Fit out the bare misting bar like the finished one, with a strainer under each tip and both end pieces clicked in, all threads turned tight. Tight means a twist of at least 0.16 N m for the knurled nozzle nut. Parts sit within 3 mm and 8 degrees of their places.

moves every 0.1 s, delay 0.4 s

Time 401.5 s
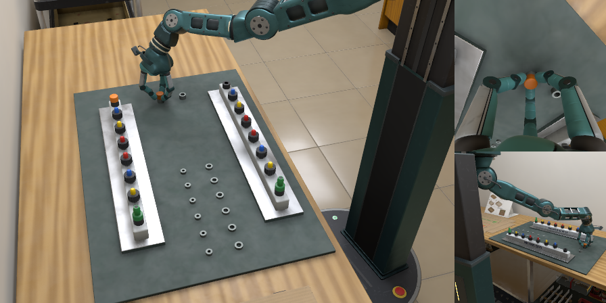C541 R452726571500600500594500535017t500484651i516509652m486508652e529653554

R511473501500501500500
R521472501500502500500
R532474501500502500500
R540478502500502500500
R546484503500503499500
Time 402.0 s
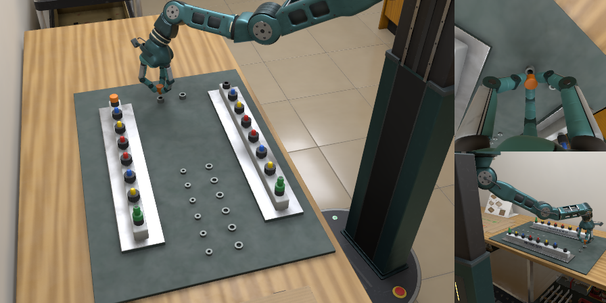C541 R453717571500600500594500534016t500484651i515509651m486508651e531657554

R549489503500504499500
R550493502500503499500
R550496502500503499500
R548498503
R545499503500502499500
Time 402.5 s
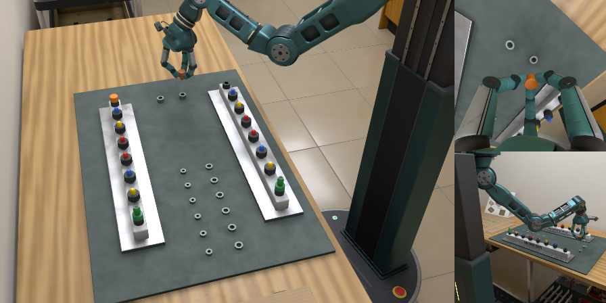C541 R470706572499600500595501531016t500484651i515509651m486508651e544672552

R536500502
R525500501
R514500501
hold
Rt500526483m535481471
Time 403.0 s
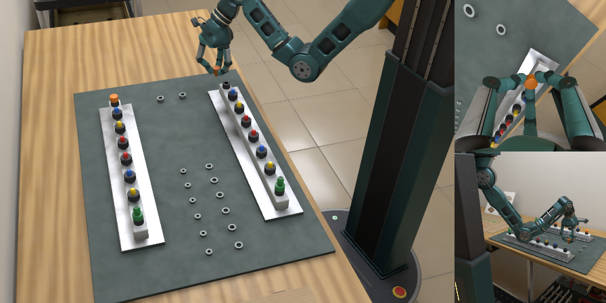C541 R498704574499600501597501525016t500484651i515509651m486508651e560684550

hold
R500500500m535481471
R500505500m535481471
R501513499m535481471
R501517499499500500500i465480470m535481471
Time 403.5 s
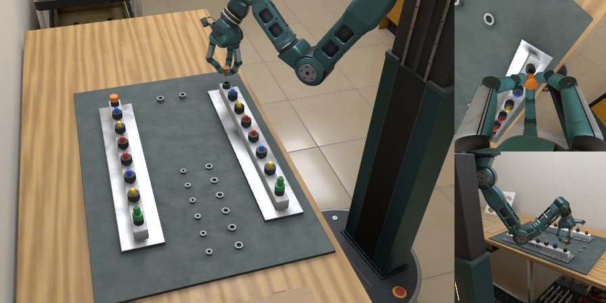C541 R503704574500600501597500525016t500484651i515509651m486508651e564687549

R500515499m535482471
R499511500m535482471
R500509500i465480471m535482471
R500508500m535482471
R500507500m535482471
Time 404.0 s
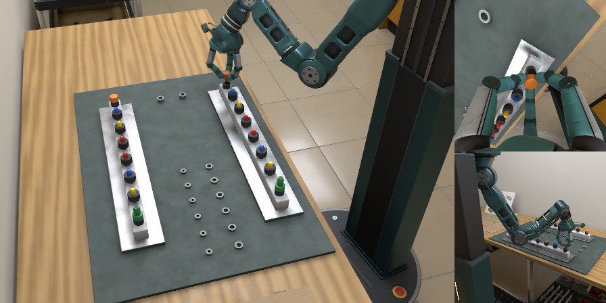C541 R503709574500600500597500526016t500484651i515509651m486508651e566688548

R500507500m535482472
R500507500m535482472
R500509500t500526484m535482471
R500512500i465481472m535482472
R500515500i465481472m535482472
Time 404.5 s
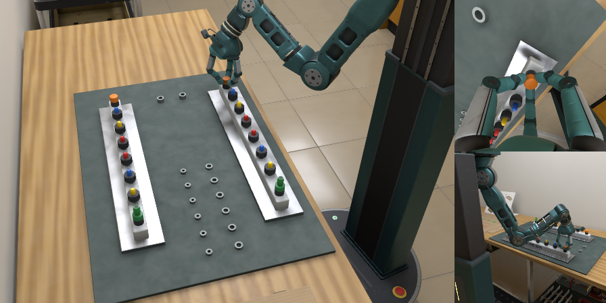C541 R503714574500600500597500526016t500484651i515509651m486508651e568689547

R500517500
R500517499
hold
hold
R500511500
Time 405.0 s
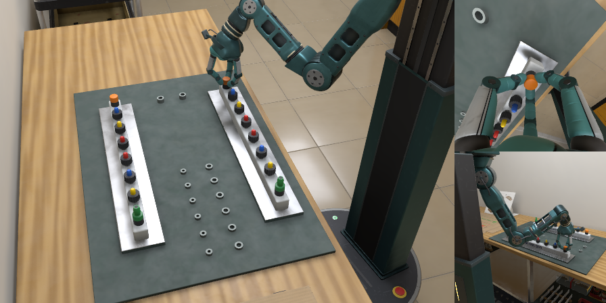C541 R503714574499600500597501526016t500484651i515509651m486508651e569689547

R500506500
R500501500
R500497500
R500496500
hold
Rt500527483m535480471
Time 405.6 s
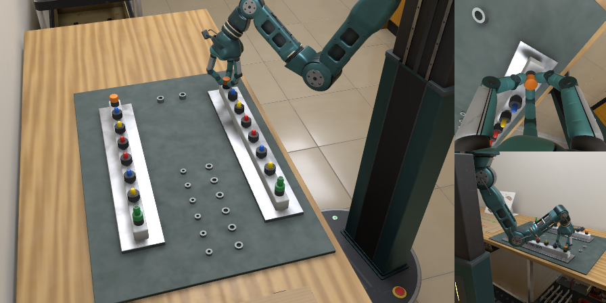C541 R503714574499600500597501526016t500484651i515509651m486508651e569689547

hold
Rt500521488i473484481m528484480
R500499500500502500500t500507497i490494495m510494495
R500500500t500499500i500500501m499500500
R500500500500502500500t500499500i501500500
R500499500500501500500t500499499i501501499m499501499
R500492500500499500500t500498499i501501499m499501499
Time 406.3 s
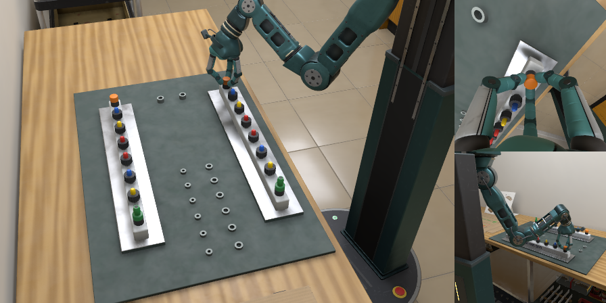C541 R503714574500600500597500525017t500484651i515509651m486508652e568689547

R500483500500498500500t500494500i504503500m494503500
R501474500500498500500t500487501i510506500m488507500
R501470499t500483502i514508501m484509501
R500473500
R500480500
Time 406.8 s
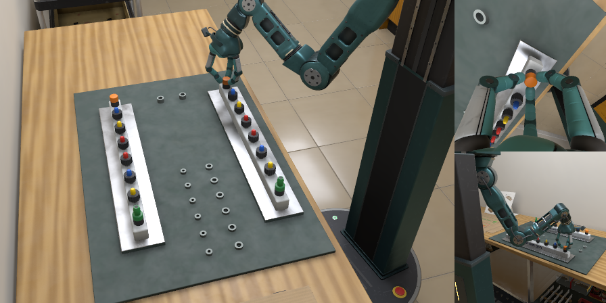C541 R503711574500600500597500524023t500480651i518510651m483510652e568689547

R500490500i503502500
hold
hold
hold
R500500500
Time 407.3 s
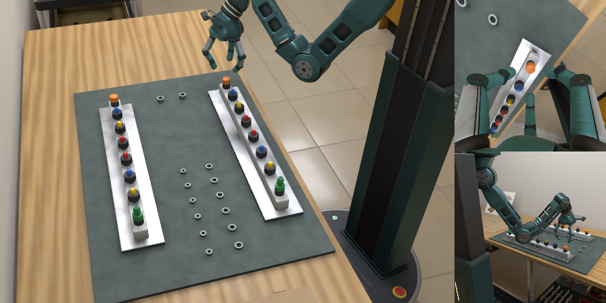C541 R503698574500600500597500525058t500463653i532518652m467519653e562685551

hold
hold
hold
hold
hold
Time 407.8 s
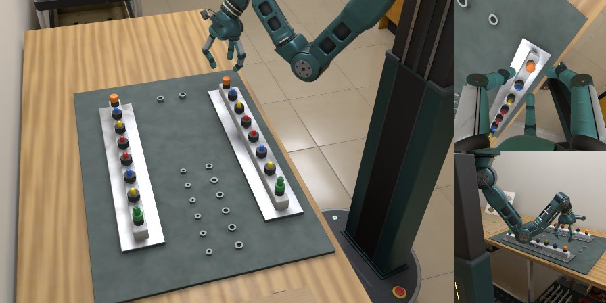C541 R503698574500600500597500525059t500462653i533519652m467519653e562685551

hold
hold
hold
hold
hold
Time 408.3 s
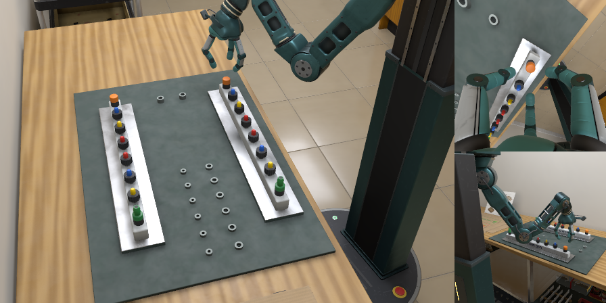C541 R503698574500600500597500525059t500462653i533519652m467519653e562685551

done
